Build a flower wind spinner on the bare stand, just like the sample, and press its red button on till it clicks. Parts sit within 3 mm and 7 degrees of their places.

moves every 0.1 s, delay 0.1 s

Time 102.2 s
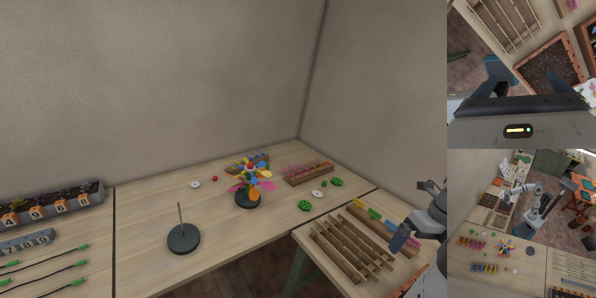C530 R628626327500600500600500491110e563527275 E506531

hold
E503510
E509535
E516564
E521582
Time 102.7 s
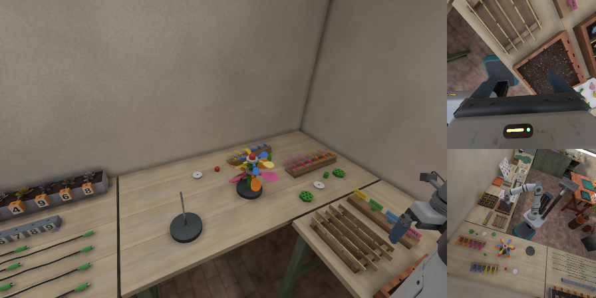C534 R630624325500600500599500489110e563526274 E507535

E520578
E513553
hold
hold
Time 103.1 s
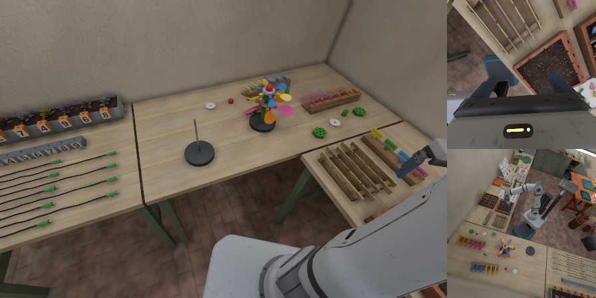C551 R636618318500600500598500482110e567519272 E511552

hold
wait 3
R500499500
R500496500e500496500
R500490500e500489500
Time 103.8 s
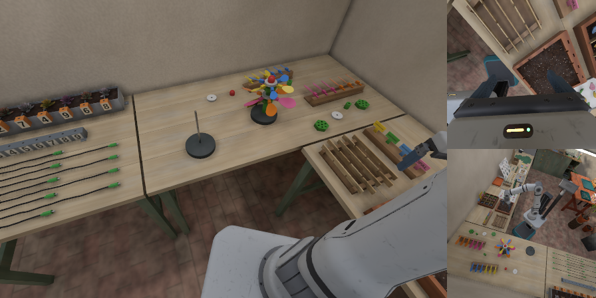C552 R637617318500600500598500482110e567519272 E511553

R500482500e500482500
R500476500e499479499
R500473500e498478499
R500475500e499479499
